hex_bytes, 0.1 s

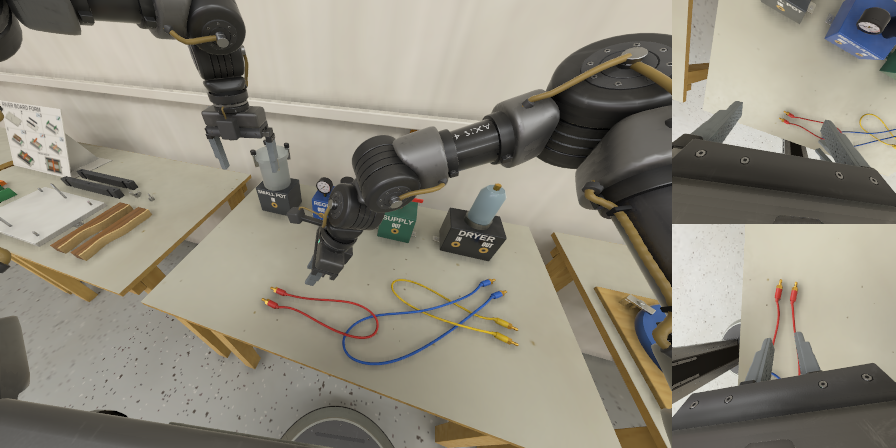R -53 427 284, -41 91 0, 3 1 100, 30. L -201 263 470, 0 100 0, 99 0 -11, 110. Base. Camera 1432, 0 70 72, 100 0 0

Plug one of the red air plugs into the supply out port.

84380F90278B861917BA8800800800800800800000800800800
